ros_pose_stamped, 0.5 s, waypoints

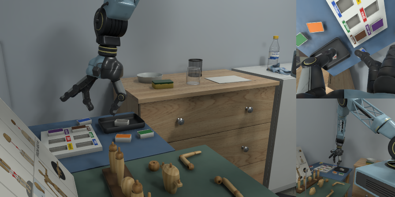R 772 -120 87, 16 1 -99, 98 -12 16, 56, tips 0 -41 176, 30 125 157, 0 38 178, -30 125 157. Base. Camera 540 679 349, 9 -96 -28, -100 -9 -1
pose: {position: {x: 0.7717, y: -0.1196, z: 0.0871}, orientation: {x: 0.745, y: 0.662, z: 0.065, w: 0.051}}
gripper: {position: 0.0564}
thumb: {thumb_x: 0.0000, thumb_y: -0.0412, thumb_z: 0.1759}
index: {index_x: 0.0303, index_y: 0.1246, index_z: 0.1571}
middle: {middle_x: 0.0000, middle_y: 0.0384, middle_z: 0.1784}
ring: {ring_x: -0.0303, ring_y: 0.1246, ring_z: 0.1571}
base: {forward: 0.0000, left: 0.0000, turn_left: 0.000}

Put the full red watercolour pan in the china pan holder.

pose: {position: {x: 0.9442, y: -0.0486, z: 0.1149}, orientation: {x: 0.807, y: 0.497, z: 0.275, w: 0.162}}
thumb: {thumb_x: 0.0000, thumb_y: -0.0414, thumb_z: 0.1759}
index: {index_x: 0.0303, index_y: 0.1245, index_z: 0.1572}
middle: {middle_x: 0.0000, middle_y: 0.0382, middle_z: 0.1784}
ring: {ring_x: -0.0303, ring_y: 0.1245, ring_z: 0.1572}
base: {forward: 0.0002, left: 0.0000, turn_left: 0.000}
